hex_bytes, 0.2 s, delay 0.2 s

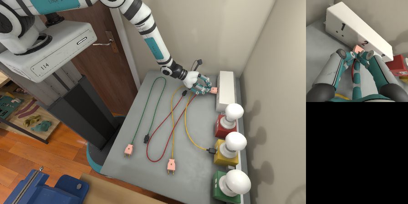R 222 588 532, 83 50 -25, -42 26 -87, 14, tips 0 -14 145, 10 -3 144, 9 12 145, -10 14 146, -17 -6 147. Camera 633, -12 78 62, 99 15 0

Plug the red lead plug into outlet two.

7E780F7E0800800800FFF8007D780E82E7ED8148188268117EE8228197D97F7816
